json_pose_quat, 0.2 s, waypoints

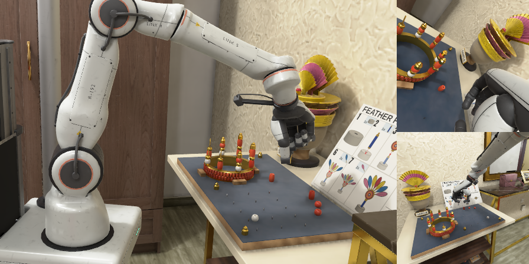R 584 238 121, 21 -7 -98, 25 97 -1, 12, tips 24 42 154, 25 90 157, 9 62 106, -14 57 94, -30 56 84. Camera 378 -963 527, -4 96 -27, 100 6 6
{"arm": {"position": [0.584, 0.238, 0.121], "rotation": [0.108, 0.127, 0.986, -0.021], "gripper": 0.012, "thumb": [0.024, 0.042, 0.154], "index": [0.025, 0.090, 0.157], "middle": [0.009, 0.062, 0.106], "ring": [-0.014, 0.057, 0.094], "little": [-0.030, 0.056, 0.084]}}

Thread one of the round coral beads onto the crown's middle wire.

{"arm": {"position": [0.625, 0.206, 0.106], "rotation": [0.124, 0.191, 0.973, -0.034], "thumb": [0.025, 0.043, 0.155], "index": [0.025, 0.091, 0.157], "ring": [-0.014, 0.057, 0.093]}}
